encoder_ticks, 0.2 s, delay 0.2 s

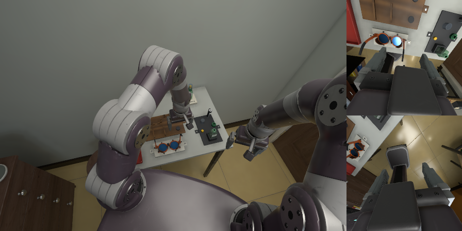R joints -6 5 26 124 0 24 6, 330 -162 312, 0 0 -100, 0 -100 0, 94. L joints -12 34 33 93 0 20 43, 430 111 192, 1 0 -100, 51 -86 1, 94. Torso joints 890. Base. Camera 10 20 933, 53 16 -84, 29 -96 0
1984,2107,2349,3460,2048,2324,2113,94,1913,2431,2418,3111,2043,2272,2533,94,890,0,0,2048

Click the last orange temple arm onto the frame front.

done
